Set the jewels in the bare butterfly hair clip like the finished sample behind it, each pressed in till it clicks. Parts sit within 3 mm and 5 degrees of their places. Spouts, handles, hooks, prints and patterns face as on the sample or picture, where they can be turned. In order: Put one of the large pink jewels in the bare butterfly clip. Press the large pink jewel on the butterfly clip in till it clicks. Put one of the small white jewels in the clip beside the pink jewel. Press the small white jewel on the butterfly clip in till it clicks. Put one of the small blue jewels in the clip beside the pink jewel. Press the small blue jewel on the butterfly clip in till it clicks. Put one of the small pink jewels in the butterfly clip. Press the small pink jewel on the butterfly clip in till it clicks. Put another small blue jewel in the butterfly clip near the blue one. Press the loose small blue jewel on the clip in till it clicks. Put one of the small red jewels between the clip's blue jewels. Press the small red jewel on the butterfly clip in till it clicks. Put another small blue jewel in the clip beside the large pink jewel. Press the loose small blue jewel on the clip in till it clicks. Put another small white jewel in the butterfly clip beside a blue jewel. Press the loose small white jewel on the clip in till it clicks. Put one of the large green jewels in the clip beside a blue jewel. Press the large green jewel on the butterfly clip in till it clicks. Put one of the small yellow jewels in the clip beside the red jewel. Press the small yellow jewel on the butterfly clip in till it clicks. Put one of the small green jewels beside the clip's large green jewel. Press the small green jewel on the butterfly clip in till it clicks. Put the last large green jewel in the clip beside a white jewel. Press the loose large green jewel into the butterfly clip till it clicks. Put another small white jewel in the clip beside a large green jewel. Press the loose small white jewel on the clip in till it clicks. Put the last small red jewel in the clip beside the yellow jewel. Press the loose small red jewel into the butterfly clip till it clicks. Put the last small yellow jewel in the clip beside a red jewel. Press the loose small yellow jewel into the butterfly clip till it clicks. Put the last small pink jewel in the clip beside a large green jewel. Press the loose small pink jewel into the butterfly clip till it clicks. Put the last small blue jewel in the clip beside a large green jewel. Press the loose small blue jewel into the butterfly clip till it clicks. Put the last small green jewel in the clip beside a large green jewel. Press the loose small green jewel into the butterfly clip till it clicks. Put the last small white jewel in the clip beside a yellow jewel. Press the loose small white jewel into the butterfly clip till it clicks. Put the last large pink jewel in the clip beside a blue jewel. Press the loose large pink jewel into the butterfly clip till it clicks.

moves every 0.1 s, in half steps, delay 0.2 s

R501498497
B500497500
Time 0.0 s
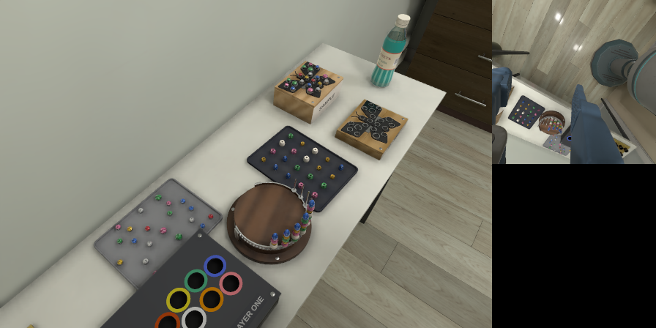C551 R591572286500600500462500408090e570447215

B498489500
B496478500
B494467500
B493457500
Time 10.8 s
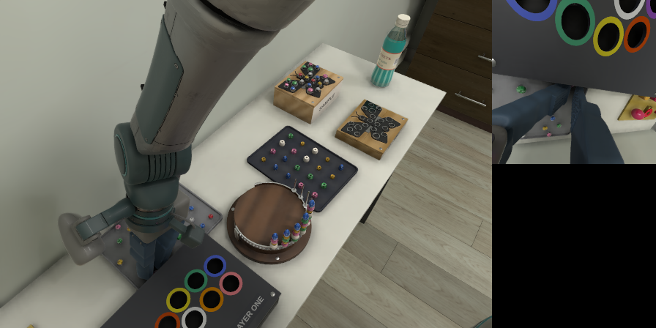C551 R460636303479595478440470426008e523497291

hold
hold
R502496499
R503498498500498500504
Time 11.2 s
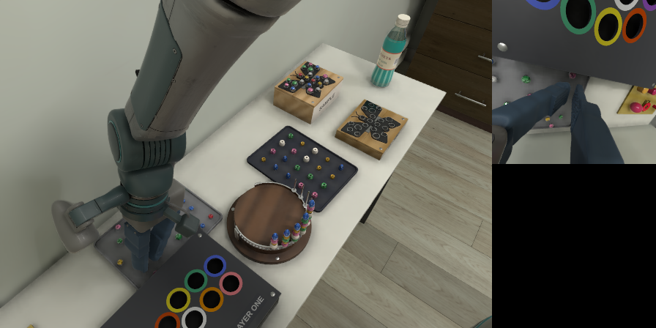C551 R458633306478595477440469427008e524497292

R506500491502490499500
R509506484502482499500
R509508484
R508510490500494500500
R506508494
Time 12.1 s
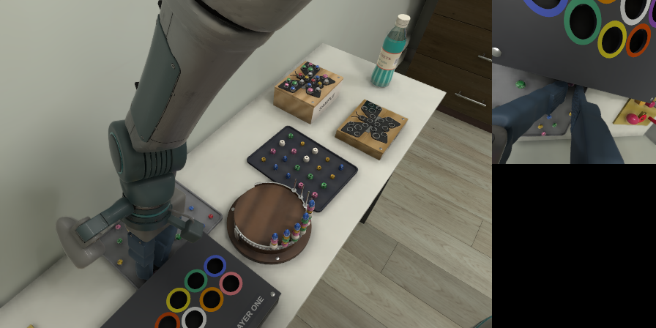C551 R460636303481595476447470421012e523498292

R502506499
R503502501
R501500502
R501500502
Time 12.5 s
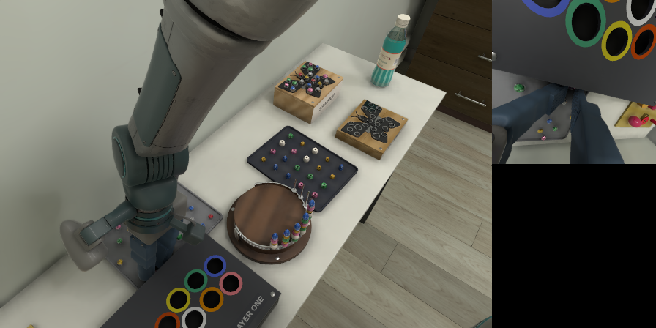C551 R461638303481595476446470421012e522499292

R502502499
R502502499
hold
hold
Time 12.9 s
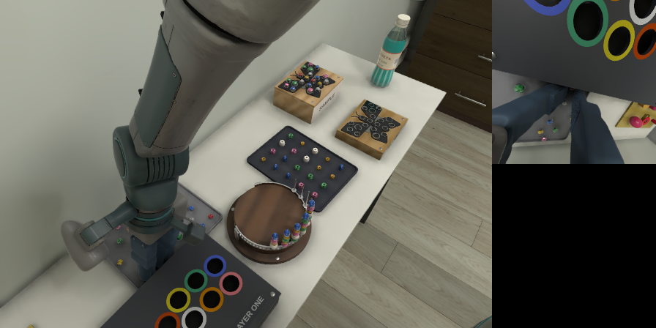C551 R461639303481595476446470421012e522500292

R502500499500500500496
hold
hold
hold
hold
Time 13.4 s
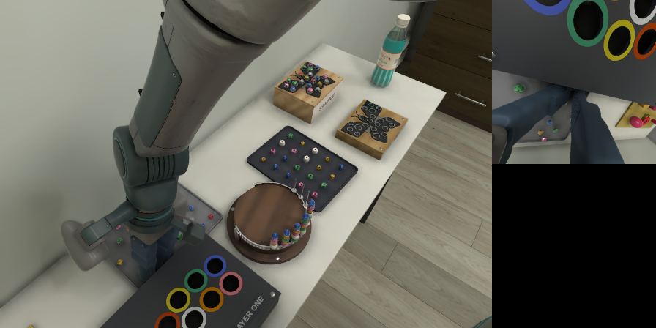C551 R461639303481595476446469421007e522500292

hold
R502494499
R502488499
R498480501
R497476502
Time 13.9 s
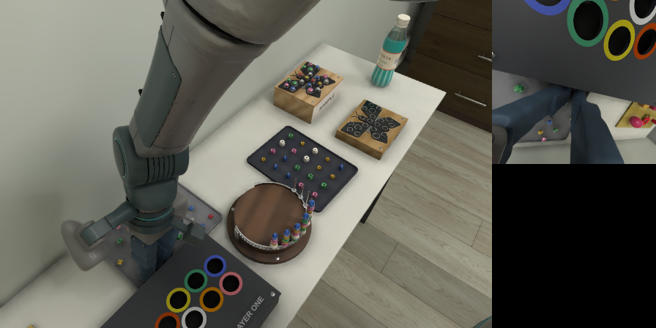C551 R461639303481595476446469421007e522500292

R494478509
R493482512
R494488509
hold
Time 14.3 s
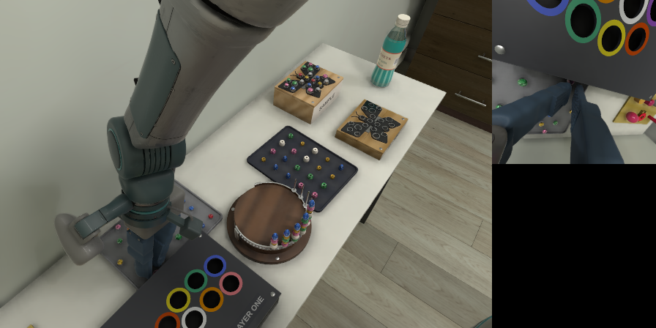C551 R460635304481595476446470421007e523497292

hold
hold
R504500495504486499500
R506504491506472498500
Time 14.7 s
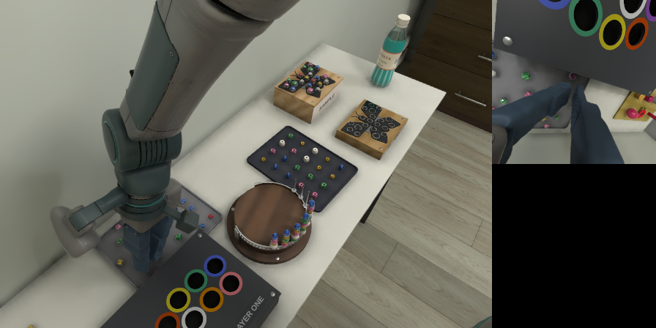C551 R459634305481595476446470421007e523497292

R508506487506466498500
R510510486506470498500
R509512489506478498500
R509512492504486499500
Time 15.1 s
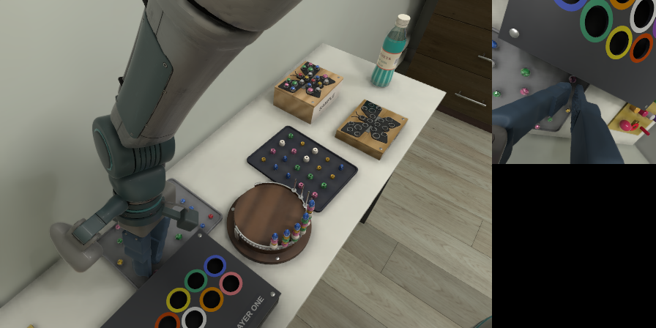C551 R460635304486596477462473412007e522498291

R506506498504494502500
R506500506503498505500
R505496511502492511500
R506496516503480515500
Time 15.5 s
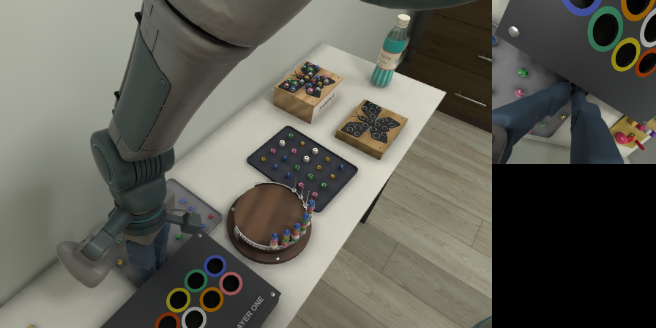C551 R461637302488597478469476408007e521499290

R506496516505472518500
R504496517505470518500
R503496512502472513500
R502496511500476507500
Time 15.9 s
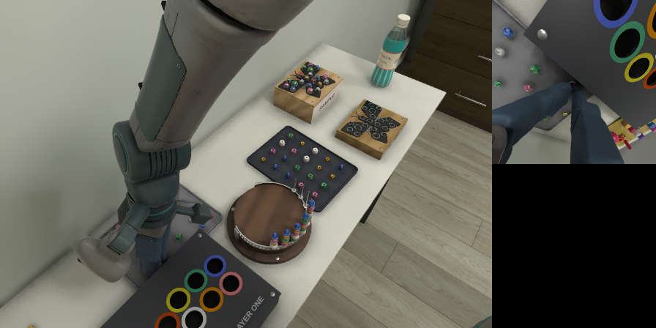C551 R462637306481596479486476404007e523498292

R501496509499478506500
R500498507501478504500
R501498509499474503500
R501498512500468500500
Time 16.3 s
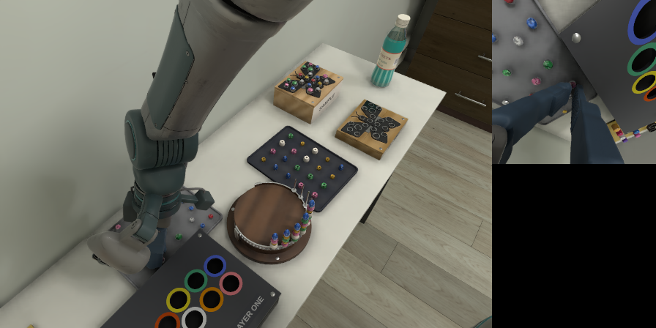C551 R462637308479595475505476403007e525498295

R499498510500470500500
R501498504500478500500
R503498501500488500500
hold
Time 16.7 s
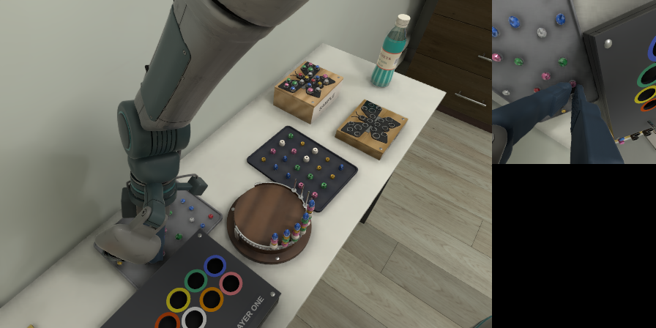C551 R462637310483595472523476406007e524502297

hold
hold
R501488497500500500507
R501478497
R502474499
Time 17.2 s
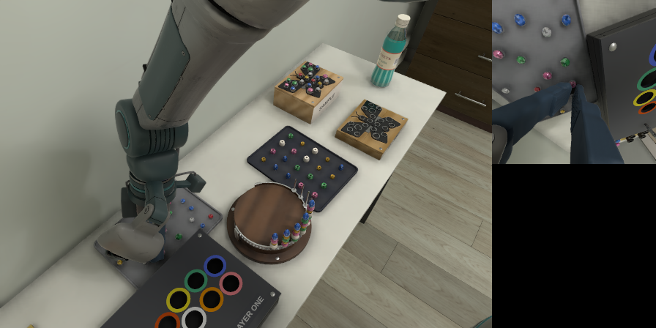C551 R462637310485594471528476407007e524502297

R502480499499498503500
R501484502498496508500
R501486504497494514500
R503490508496490522500
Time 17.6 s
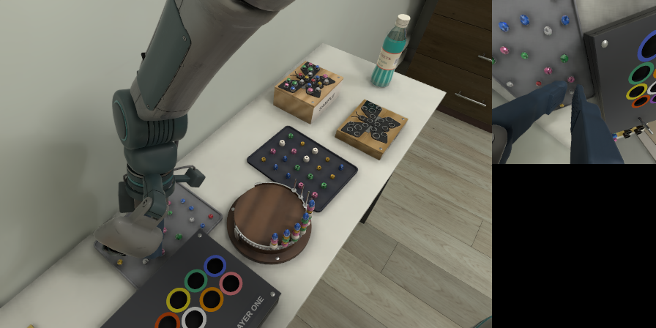C551 R462633310484594471528476407014e525500297

R502492511494486531500
R504494514492482534500
R503492515491482533500
R504494514488482532500
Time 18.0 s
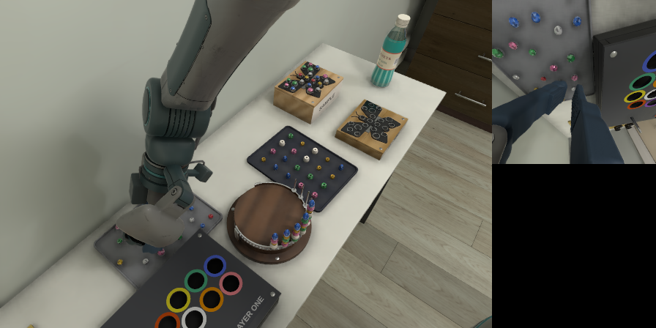C551 R462631312471589465540479411014e528498300

R502494513486482533500
R504494514485482532500
R504494514485482532500
R504494514482482531500
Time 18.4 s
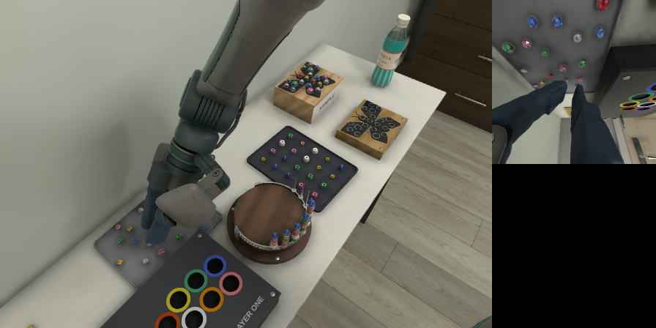C551 R462630316457577453556482419014e532502309

R504496514481482529500
R503498512482484524500
R503498508486486519500
R503500505490490514500
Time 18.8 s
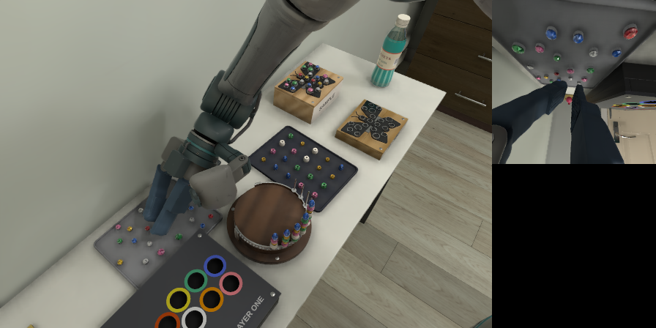C551 R463630319450562440568486428014e536513318

R501500502494494509500
hold
hold
hold
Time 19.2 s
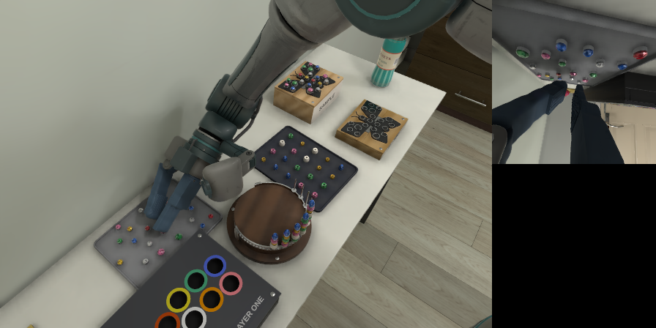C551 R463630320449552432575488435014e537522321

R499506496
R497514492
R497518492
R497516495
R499512498
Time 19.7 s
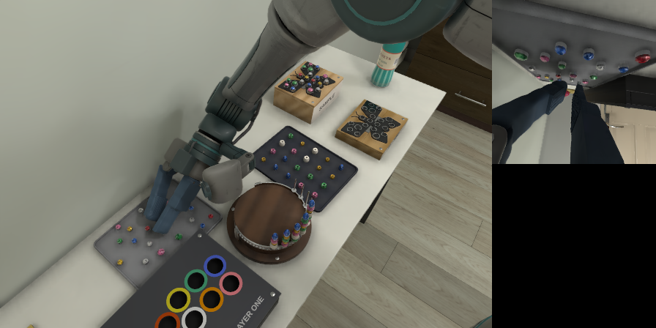C551 R463631320449552431575488435014e536523321

R499508498
hold
R499500498
R499500498
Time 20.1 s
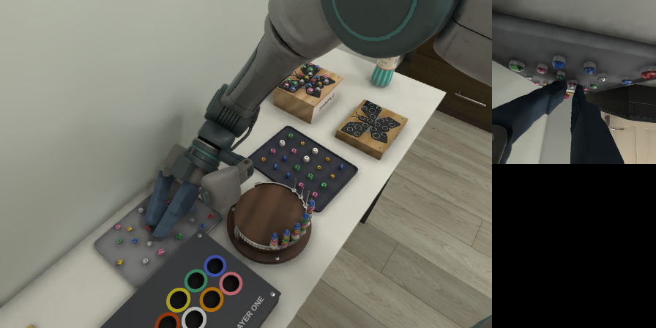C551 R462635320449552431575488435014e536526322

R499502498
hold
hold
R501500497500502500496
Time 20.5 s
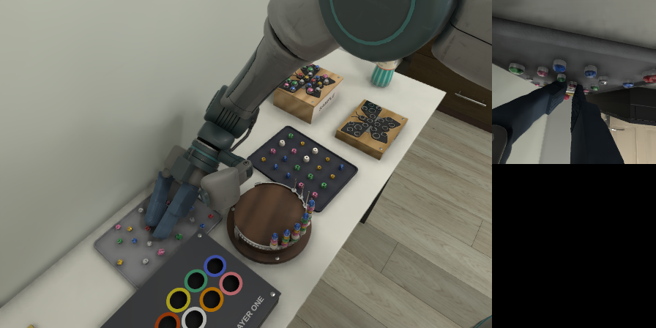C551 R462635320449552431575488435014e536527322

hold
hold
hold
hold
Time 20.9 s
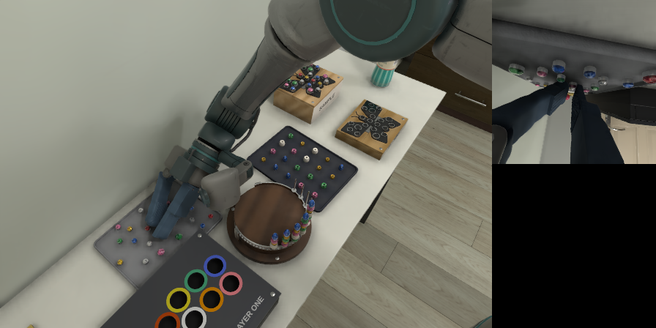C551 R462636320448551432574488434011e536527322

hold
R502486499
R502468499
R502442499
R503424498
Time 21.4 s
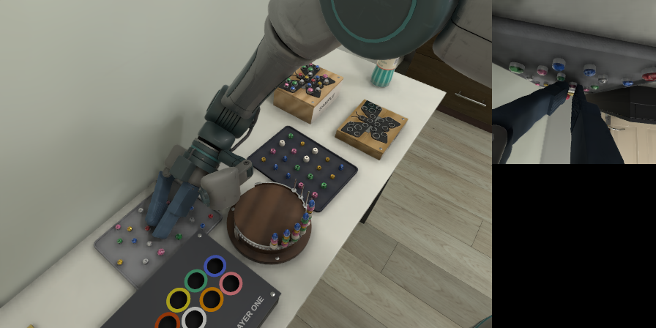C551 R462634320448551432574488434011e536526322

R504416499
R511420502
R529432512500500500500
R552442523
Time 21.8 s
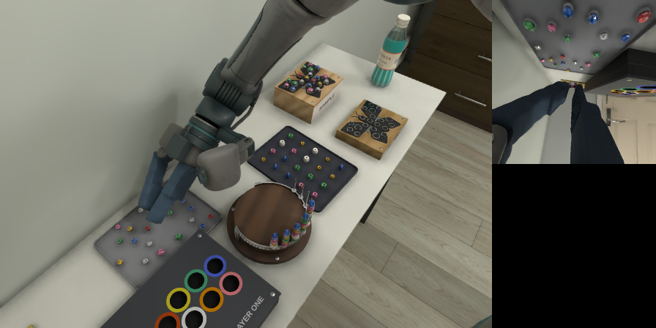C551 R462620320448552432574488434011e538514320

R574456535498502501500
R587470540
R594484543499502498500
R591492543
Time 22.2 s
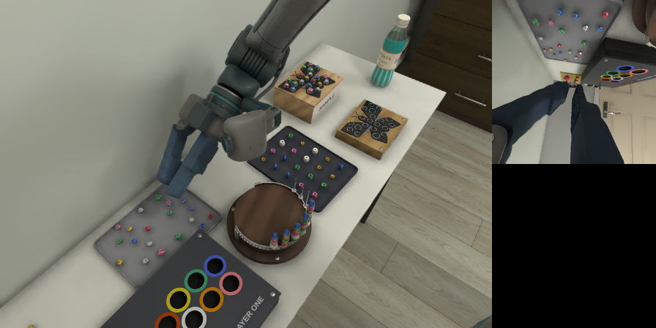C551 R472610325447551433573488433011e545503321

R593498541500502500500
R594498543500502500500
R595496545
R592498544502502499500
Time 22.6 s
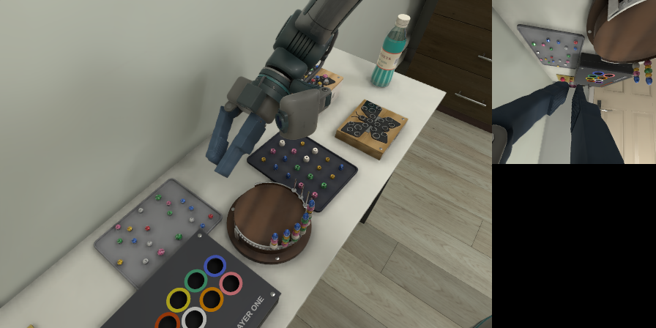C551 R493608335445551434572488431011e557499328

R594500543
R593498541499502498500
R594498543
R592498544500502500500
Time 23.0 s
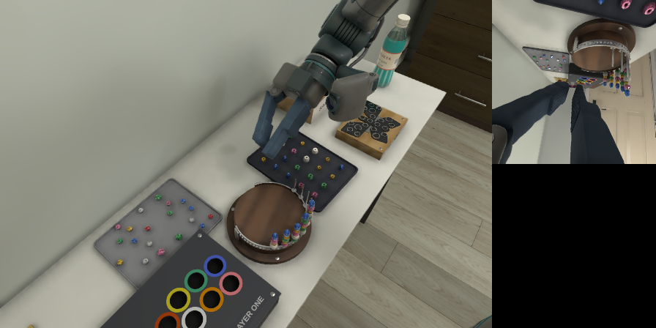C551 R513608345444551435571488430011e569498333

R592498544502502499500
R594498543
R593502541502502499500
R592508544500502500500
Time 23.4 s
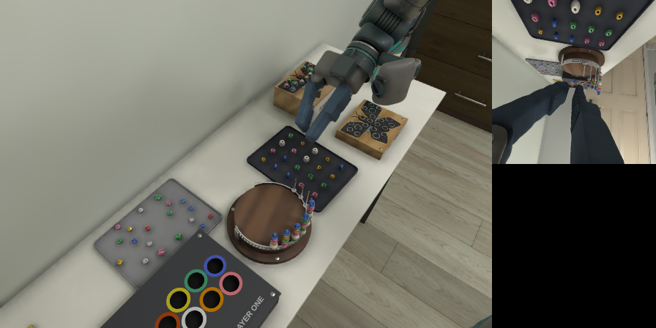C551 R529608354443551436569488429011e581500338

R591518543500502500500
R591526543
R590534541502502499500
R587538540
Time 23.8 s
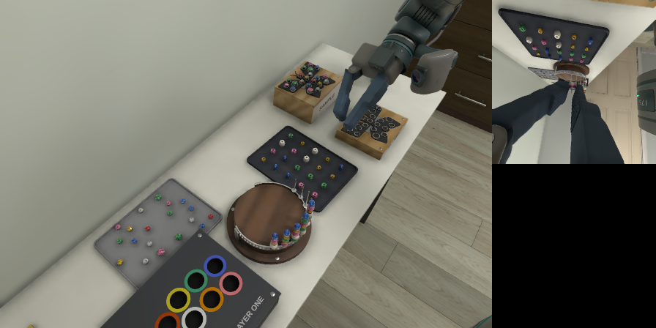C551 R551611365442551437568488428011e594505343

R575538534500502500500
R558538526
R537532516
R523524509
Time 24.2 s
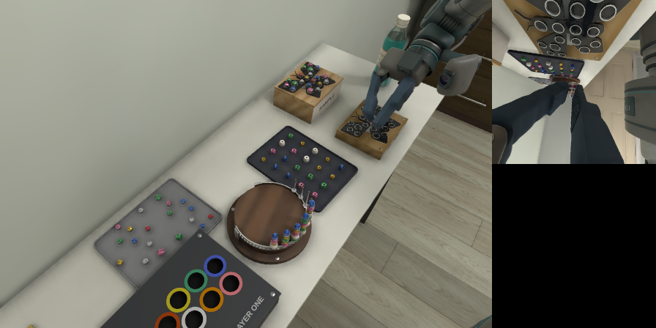C551 R568619373441551437567488427011e605516347

R509514503502502499500
R503508501
R501502497
hold
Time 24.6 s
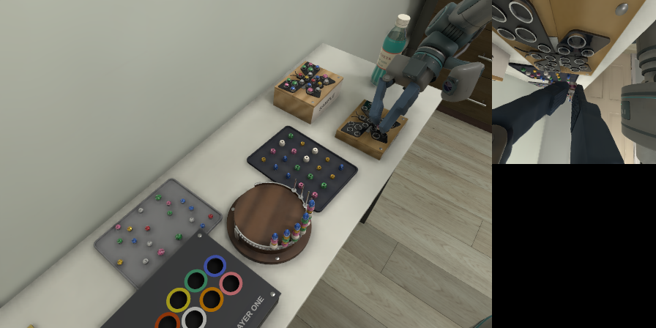C551 R572624375441552438567488426011e608523348

hold
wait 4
R498496497
hold
hold
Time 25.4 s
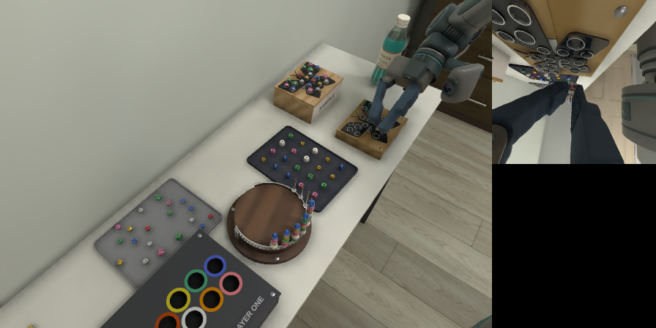C551 R572624375441552438566488426011e608523348

hold
R503508498500498500500
R505518497
R502520496
R501514497500500500500
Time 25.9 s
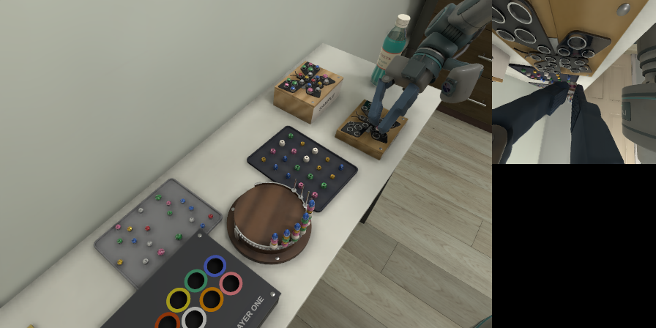C551 R572625375441552438567488427011e608524348

R501508497
R501504497
R502500499
hold
